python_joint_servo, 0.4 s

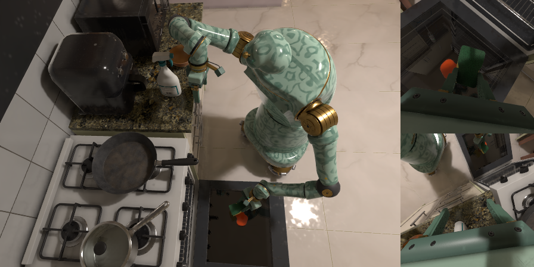R joints 148 28 -74 102 -111 135 80, 509 -92 956, 7 7 -99, 74 67 10, 87. L joints 33 45 -53 93 13 -45 69, 530 282 330, 54 -6 -84, -12 -99 -1, 41. Torso joints 26. Camera 758 436 1715, -17 -43 -89, -85 52 -8
right.servo_j([2.589, 0.496, -1.297, 1.782, -1.938, 2.364, 1.388])
right.gripper.move(0.087)
left.servo_j([0.582, 0.790, -0.917, 1.628, 0.231, -0.779, 1.206])
left.gripper.move(0.041)
torso.move(0.026)

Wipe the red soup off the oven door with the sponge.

right.servo_j([2.588, 0.496, -1.298, 1.781, -1.939, 2.363, 1.388])
left.servo_j([0.572, 0.679, -0.919, 1.496, 0.130, -0.722, 1.205])
left.gripper.move(0.038)
